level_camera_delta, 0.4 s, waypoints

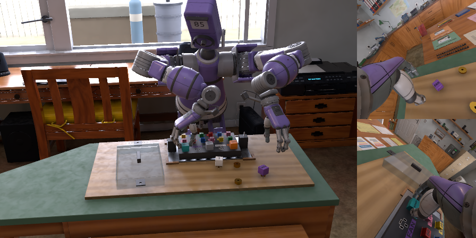R 8 709 1334, -1 100 1, -99 -1 -14, 27, tips 14 26 124, 24 68 125, 7 68 126, -10 43 55. L 325 652 1214, 0 100 0, -40 0 92, 62, tips 15 -11 124, 23 -85 125, 6 -89 125, -10 -41 66. Base. Camera 1633, -1 41 91, 100 2 0

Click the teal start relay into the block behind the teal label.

R440443493500500500509t501496500i500504500m500504500r500499505 L483524488500490499481t500492500i500511500m500512500r500500499
